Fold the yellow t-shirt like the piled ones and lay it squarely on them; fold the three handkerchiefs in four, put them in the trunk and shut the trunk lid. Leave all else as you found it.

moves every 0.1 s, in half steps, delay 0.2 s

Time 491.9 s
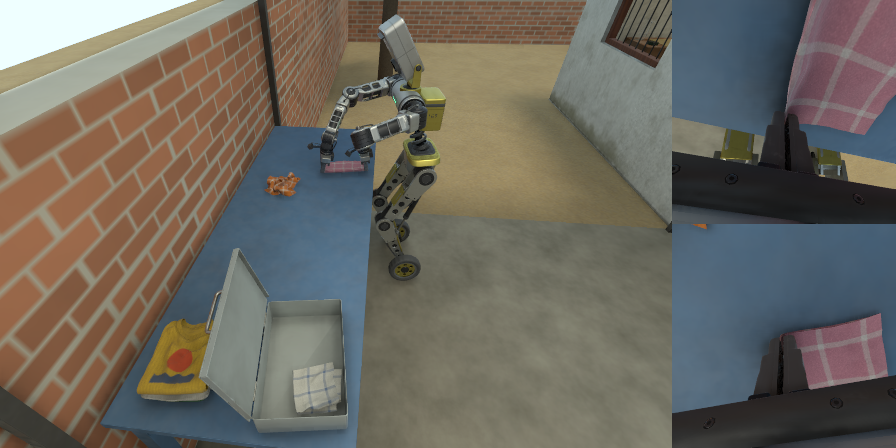C540 R481751659481597514494484599003e520670712 L541752664516597517493484599002e529669589

L500500496500500500500
R498500500
hold
hold
R500498496500500500538 L500500498498500500538
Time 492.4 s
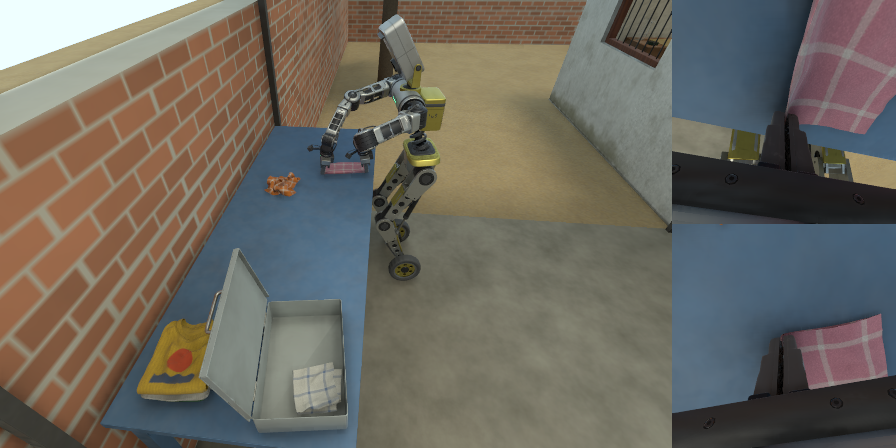C540 R481752657482597515494483598003e522673708 L541752660517597518494483598002e532668585

R501498492498500500500 L501498492496500500500
R501498488494500499500 L499498488494500501500
R501498488490500499500 L499498488492500501500
R499496490490500499500 L501498490490500499500
R499496492492500499500 L501498492490500499500
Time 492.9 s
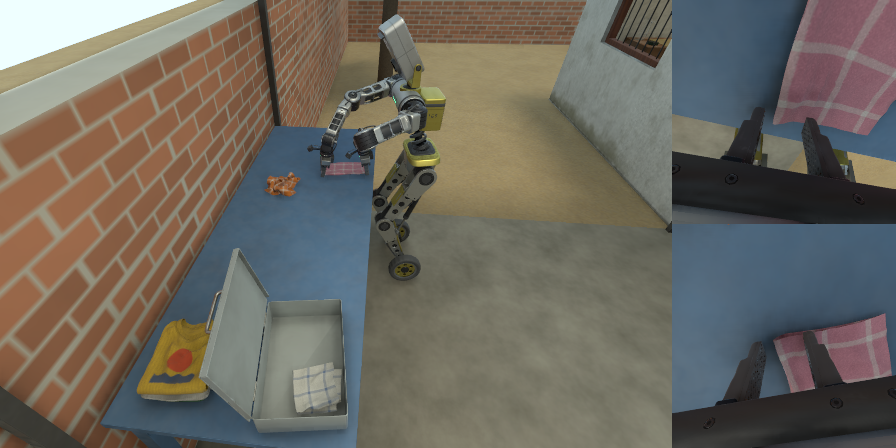C540 R481752655482597513494485599041e522673708 L542751659516597516494485599040e532668585

R500498496494500499500 Le493492509
hold
R500500500
hold
R502498500 L500496500
